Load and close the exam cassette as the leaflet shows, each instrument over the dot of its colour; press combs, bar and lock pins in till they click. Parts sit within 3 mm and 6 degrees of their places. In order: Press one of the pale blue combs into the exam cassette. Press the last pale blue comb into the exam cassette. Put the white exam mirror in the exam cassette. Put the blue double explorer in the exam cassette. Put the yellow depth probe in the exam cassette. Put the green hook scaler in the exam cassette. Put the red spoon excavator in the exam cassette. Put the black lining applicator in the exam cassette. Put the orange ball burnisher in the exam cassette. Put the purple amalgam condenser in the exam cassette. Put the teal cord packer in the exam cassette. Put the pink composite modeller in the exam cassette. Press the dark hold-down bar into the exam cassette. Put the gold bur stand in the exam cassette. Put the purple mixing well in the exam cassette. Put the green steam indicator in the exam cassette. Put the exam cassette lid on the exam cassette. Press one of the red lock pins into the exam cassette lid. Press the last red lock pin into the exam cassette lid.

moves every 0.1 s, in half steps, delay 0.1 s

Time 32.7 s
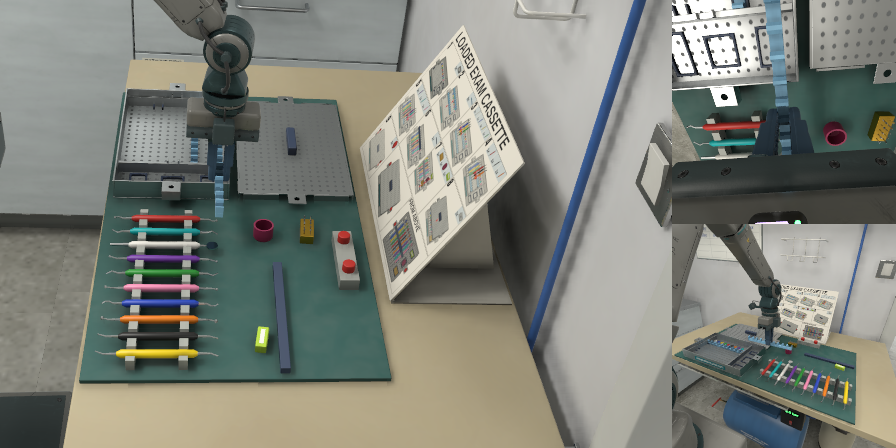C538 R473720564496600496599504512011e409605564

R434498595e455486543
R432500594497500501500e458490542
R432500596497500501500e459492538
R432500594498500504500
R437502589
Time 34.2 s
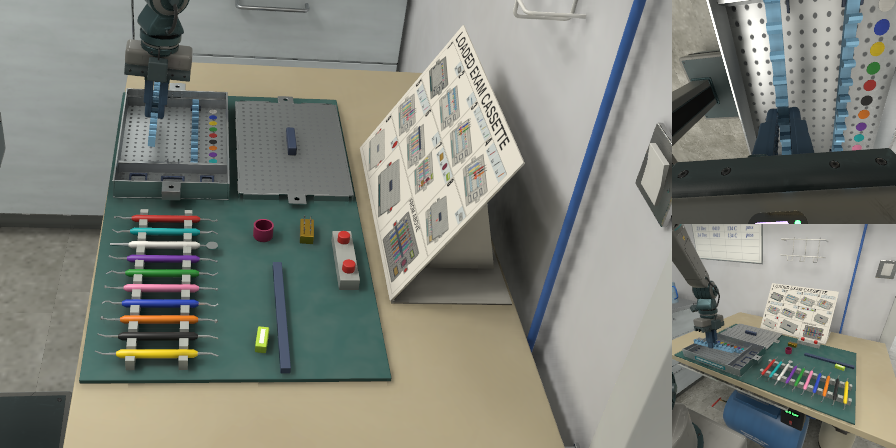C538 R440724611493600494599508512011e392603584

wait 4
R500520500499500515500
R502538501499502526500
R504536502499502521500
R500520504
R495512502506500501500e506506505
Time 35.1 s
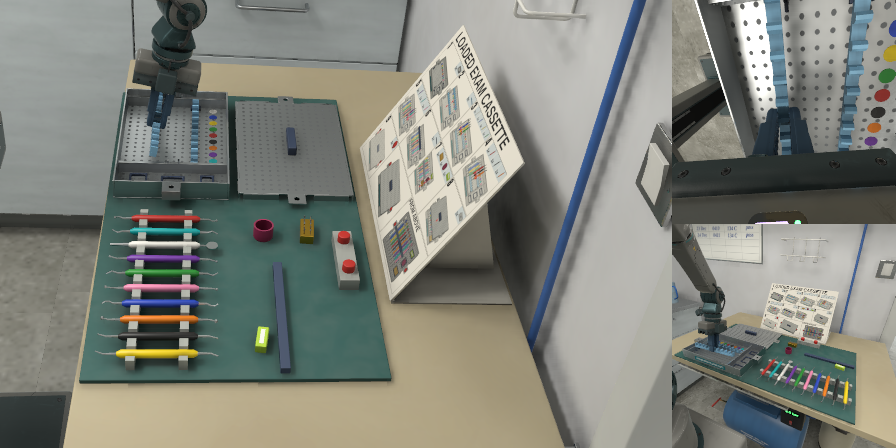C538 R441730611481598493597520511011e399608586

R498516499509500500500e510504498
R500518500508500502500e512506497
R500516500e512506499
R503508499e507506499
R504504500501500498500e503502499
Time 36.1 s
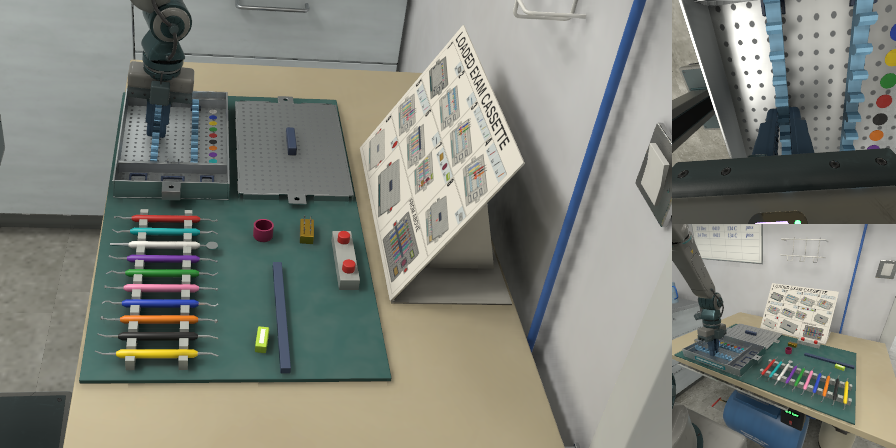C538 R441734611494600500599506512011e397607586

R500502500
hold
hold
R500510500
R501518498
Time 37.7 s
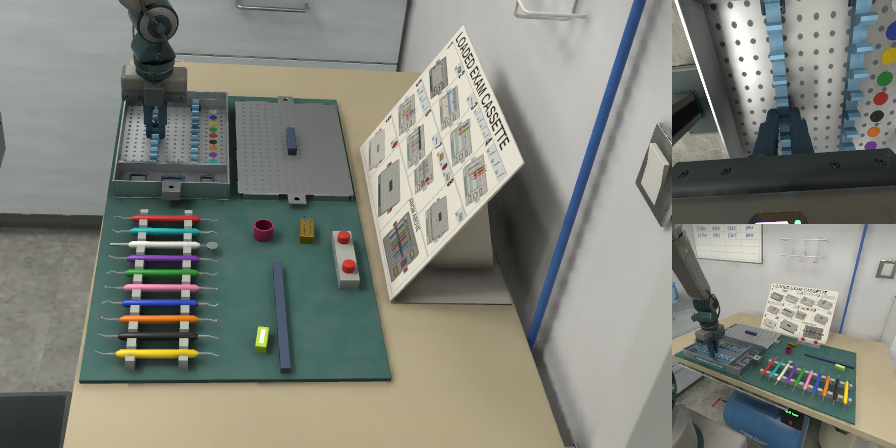C538 R441735611501600501599499512011e395606586

R500494500500500500510
R500494500500500500509
hold
hold
R501486498
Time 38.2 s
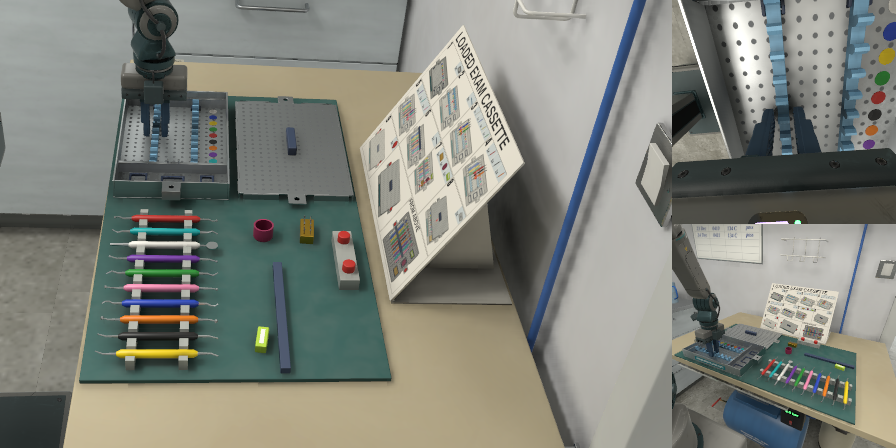C538 R441734611501600501599499512020e394605586

R501460498
R504444487500506500500
R511446468500518500500
R521462448500530500500
R525478439500536500500e494488480
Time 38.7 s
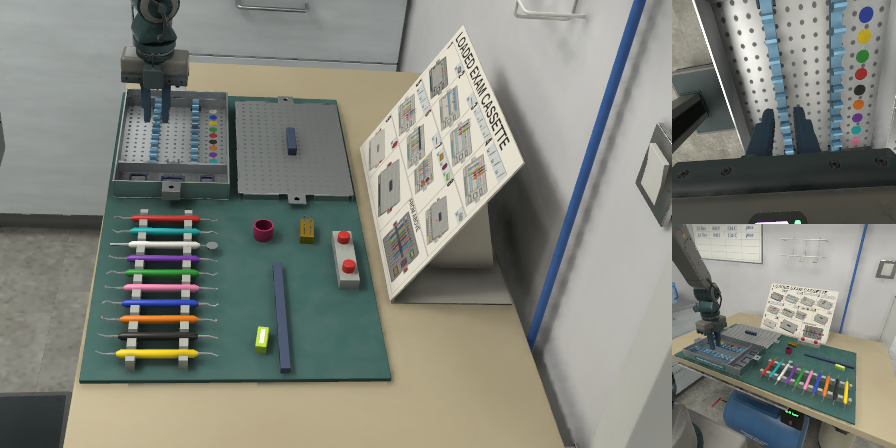C538 R442725608501600501600499507020e390601581

R526490433499538502500e501494485
R525494434499540502500
R528498433500540500500
R529500432498540499500
R528500433498540499500
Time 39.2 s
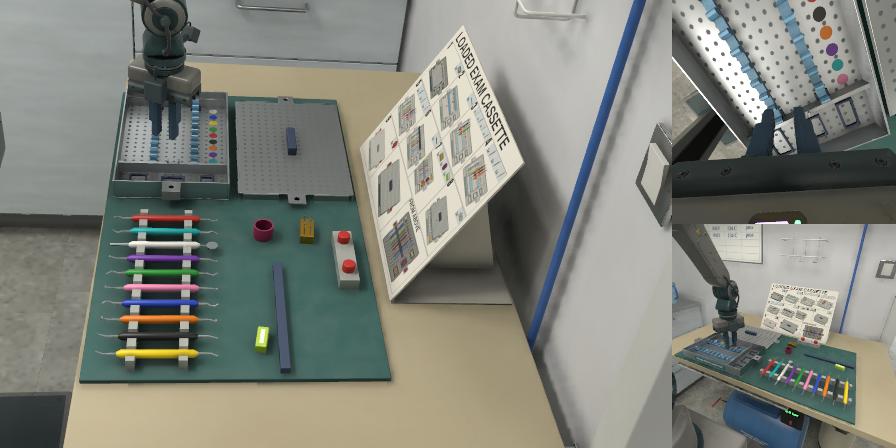C538 R449721590501600501595500470020e390599575

R526500433500540500500
R526500433500540500500
R526500433500540500500
R528500433500540500500
R528500433500540500500
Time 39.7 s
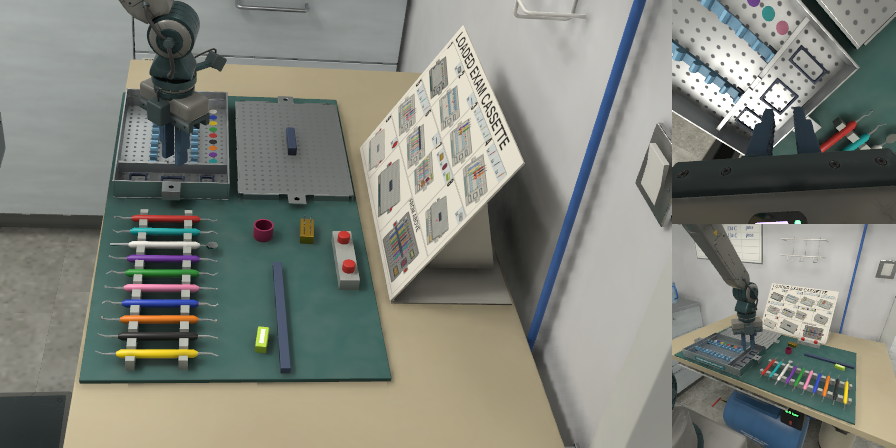C538 R456721573501600501578500438020e395599571

R526500433500540500500
R526500433500540500500e521510497
R526500433498540499500e525512499
R527502435498540499500e527514495
R528502433500540500500
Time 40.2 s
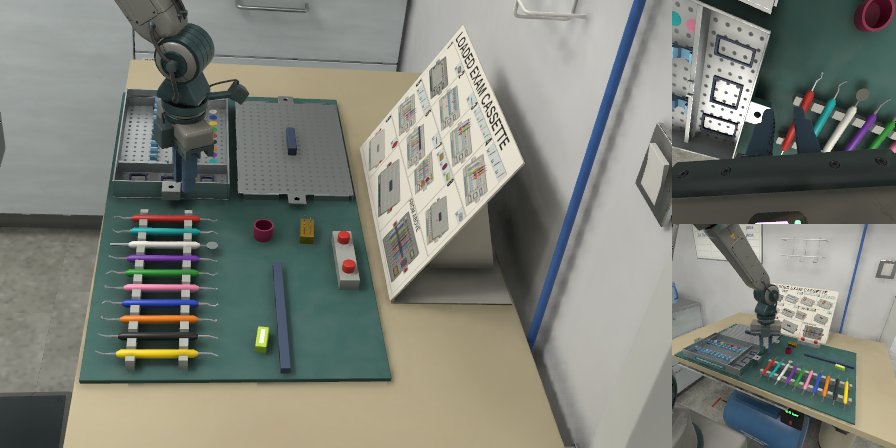C538 R462721555501600500551500414020e400601569

R526504433500538500500
R526506433500538500500
R524510436499538502500
R522516446500532500500
R517522460500520500500
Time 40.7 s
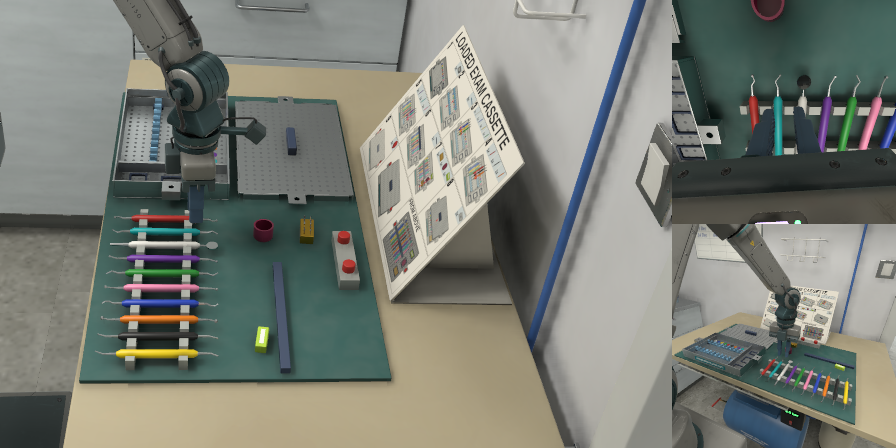C538 R469723538500600500519500402020e409605566

R510520476
R505510489498502499500
hold
hold
hold
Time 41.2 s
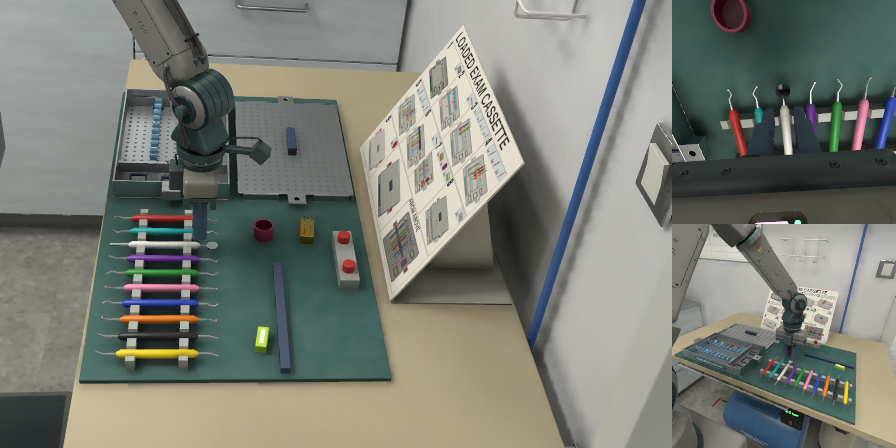C538 R471726534501600500513499401020e413608564

R500512500
R498524499
R498528499502500501500
R500524500
R500518500
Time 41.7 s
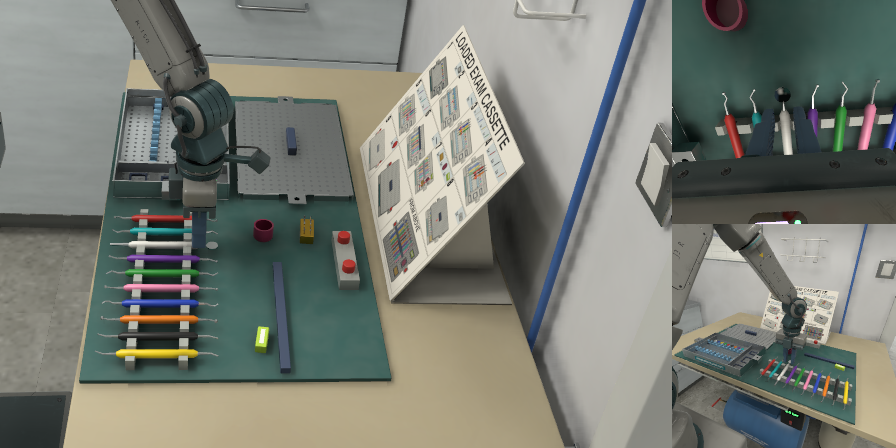C538 R471731534500600500513500401020e416610564

R499514502
R500508500
hold
hold
hold
R502500501500502500480
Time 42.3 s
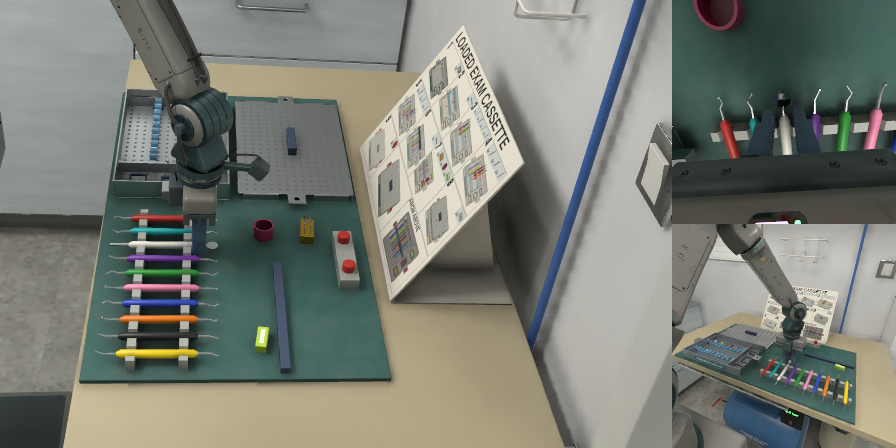C538 R471733534500600500513500401020e417611563

hold
R500500500500500500500
hold
R499484502
R500458504e475482510
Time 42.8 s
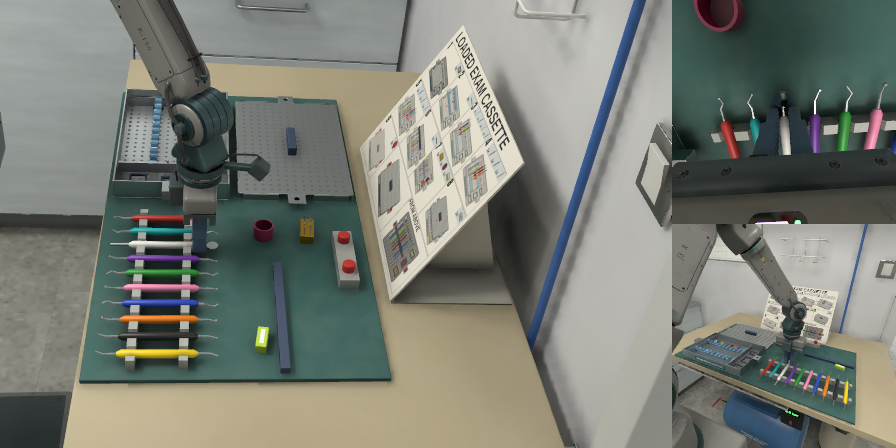C538 R471733534500600500512500401010e417611563

R498440523e457472519
R493438556499500497500e446468529
R489452588e442470537
R486470607500500496500e449480542
R487486614
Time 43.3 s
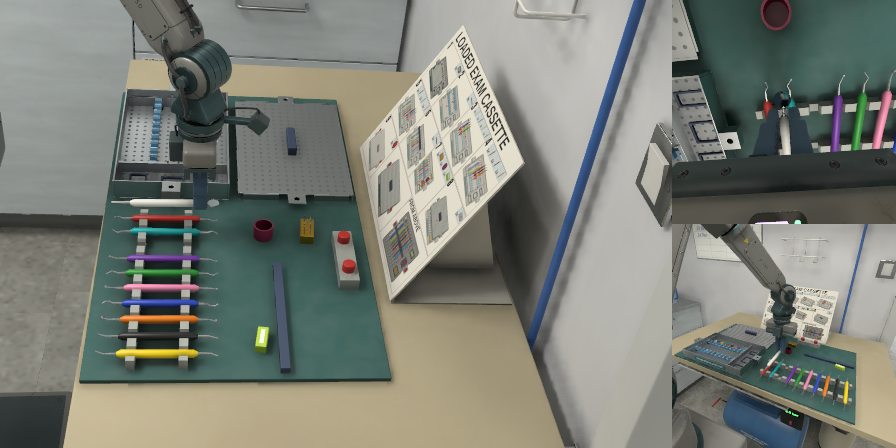C538 R470720544502600500512500401010e407605569

R486496616502500496500
R486498616
R485500615502500496500
R486500616500500496500
R486500616e469512551
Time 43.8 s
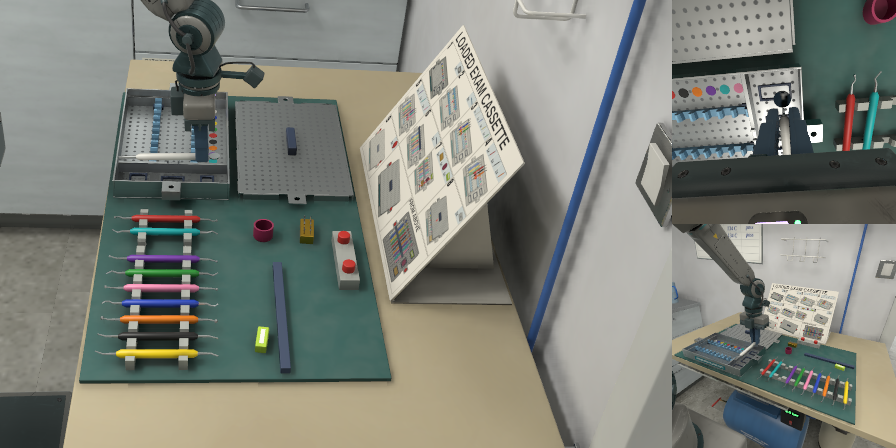C538 R466719577506600501512500401010e397603580

R486500616502500496500e469516554
R486502616502500496500
R486500616502498496500
R486500616502498496500
R486500611502500496500
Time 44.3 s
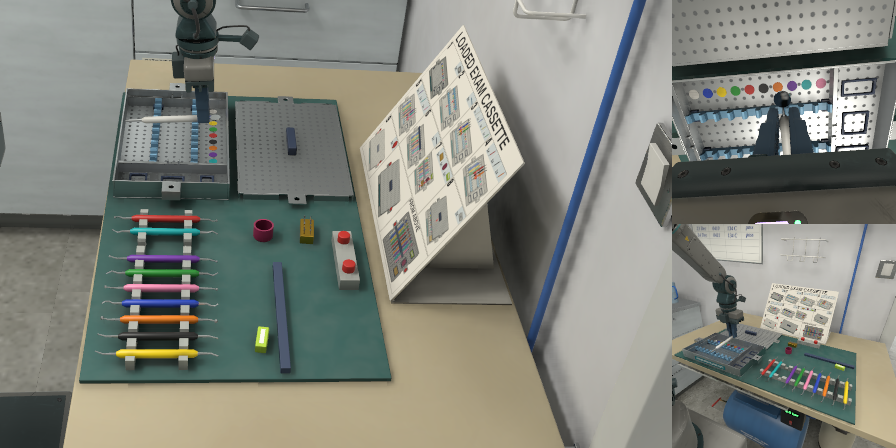C538 R463719607509600501512500401010e389607593

R487504605
R488506594500500496500
R489508582
R491510565e487526536
R495516547
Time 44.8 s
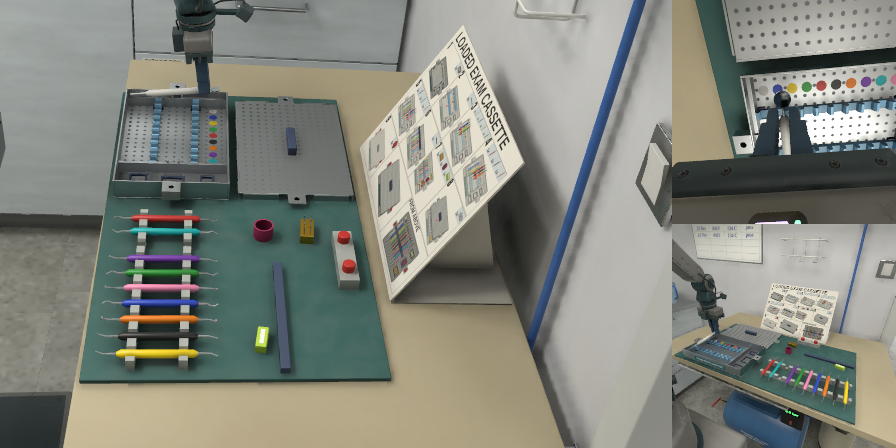C538 R460720632512599501512500401010e384614604

R497516530
hold
hold
hold
hold
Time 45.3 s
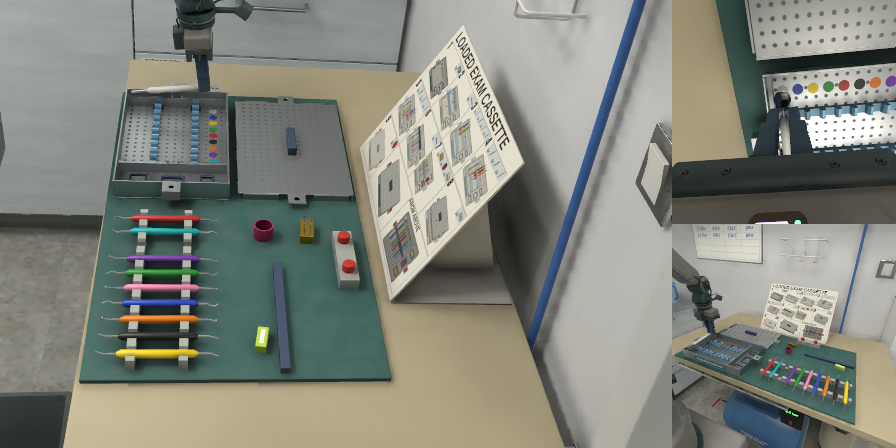C538 R459722637512599501512500401010e384617608

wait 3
R502514501
R502526501
R502532501
R500528500
R498520499
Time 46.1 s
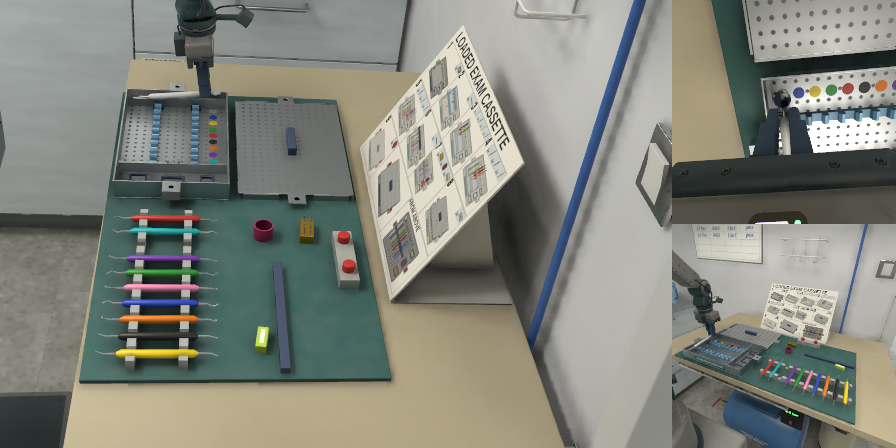C538 R460726637512599501513500401010e385619610

R500514500
hold
hold
hold
R500500500500500500510
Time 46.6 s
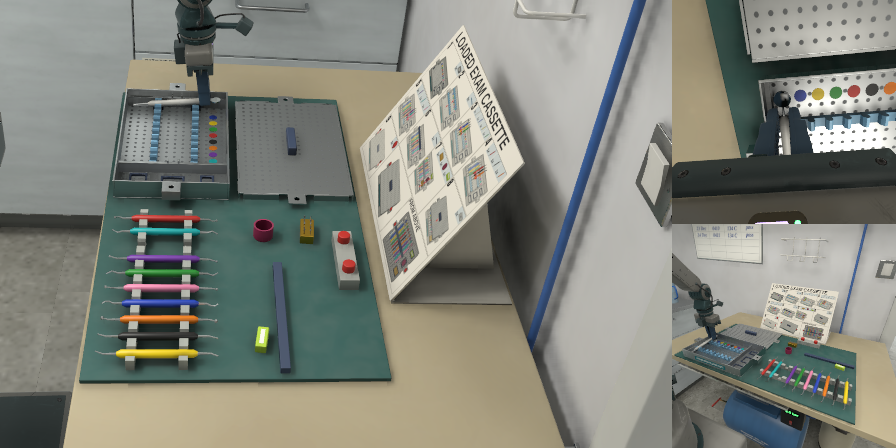C538 R460730638512599501513500401010e386621610

R500500500500500500503
R500488496
R501466489
R505454462
R508462428
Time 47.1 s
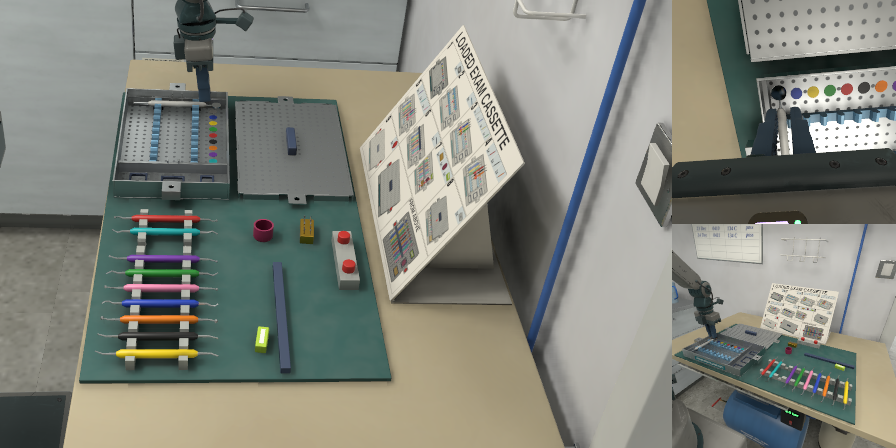C538 R460725636512599501513500401013e386619609

R514478402501500503500
R515490392500500504500e518468453
R514496389e519474456
R512498388499500502500e522476455
R512498388498500504500e525478452
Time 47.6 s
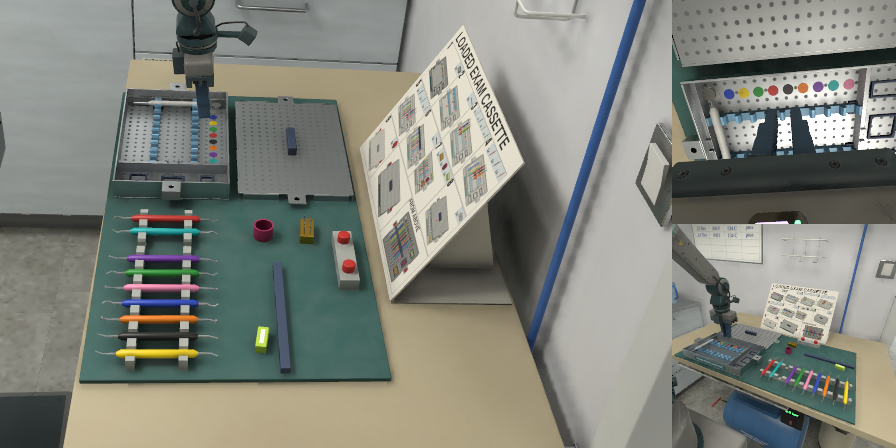C538 R463721610510599502513501401013e388610597

R515498387e527482453
R514500389e527486453
R514500389499500502500e527488453
R512500388500500504500e529492454
R514500389
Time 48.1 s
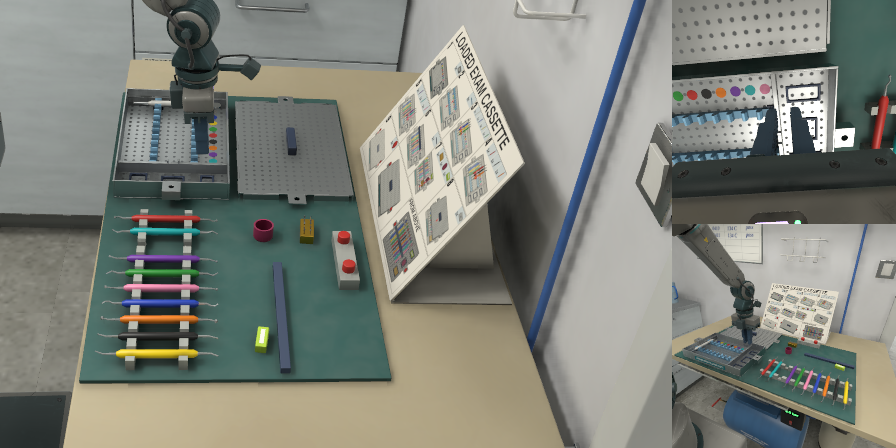C538 R465721584508600501513500401013e395605585

R514500389498500504500
R515500387
R514500389499500502500
R514500389501500503500
R514498389e535508459
